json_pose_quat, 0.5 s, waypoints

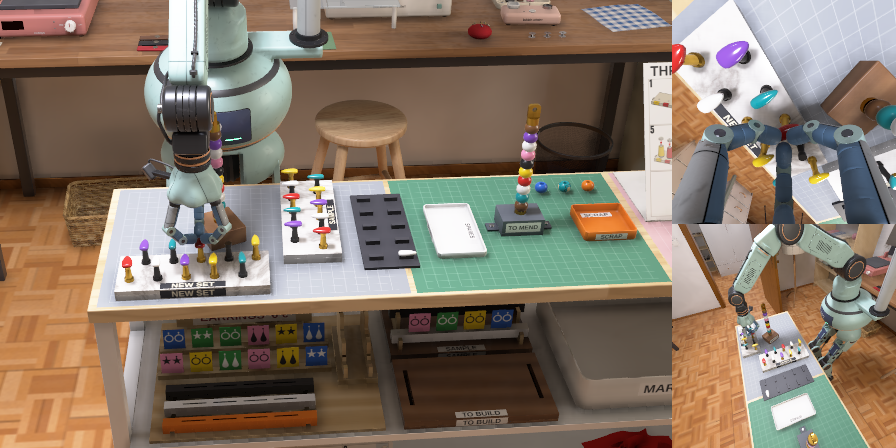R 562 -20 63, -1 0 -100, -50 87 0, 8, tips 0 -12 132, 10 6 133, -11 6 133. Base. Camera 1926 93 965, -84 8 -54, 8 100 1
{"arm": {"position": [0.562, -0.020, 0.063], "rotation": [0.003, 0.259, -0.966, 0.000], "gripper": 0.008, "thumb": [0.000, -0.012, 0.132], "index": [0.010, 0.006, 0.133], "middle": [-0.011, 0.006, 0.133]}, "base": [0.000, 0.000, 0.000]}

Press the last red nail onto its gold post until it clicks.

{"arm": {"position": [0.562, -0.020, 0.055], "gripper": 0.000, "thumb": [0.000, -0.005, 0.132], "index": [0.004, 0.002, 0.133], "middle": [-0.005, 0.003, 0.133]}}
